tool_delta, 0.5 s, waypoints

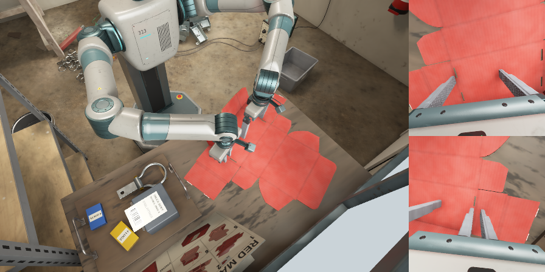R 87 779 373, 10 99 12, -59 16 -79, 19. L 212 796 531, 0 100 0, -65 0 -76, 127. Base. Camera 811, 0 86 51, 100 0 0

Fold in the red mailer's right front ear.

R589526508489502500568 L499498517500499501501 B500500500
